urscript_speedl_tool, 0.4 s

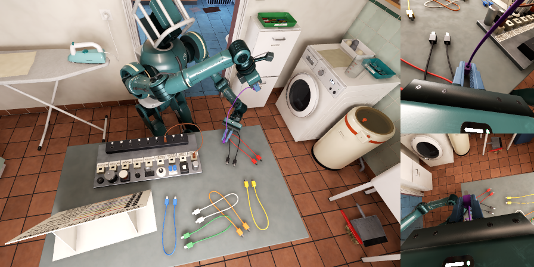R 268 535 619, 55 82 16, 26 1 -97, 17. L 202 932 607, -41 54 -73, -87 1 49, 13. Base. Camera 968, 5 82 57, 100 -6 0

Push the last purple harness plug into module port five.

speedl(in_tool([0.016, 0.003, -0.022, -0.06, 0.05, 0.08]), a=5) # right
rq_move(255) # right
speedl(in_tool([0.024, 0.000, -0.016, 0.00, 0.00, 0.00]), a=5) # left
rq_move(255) # left
set_base([0.000, 0.000, 0.000])
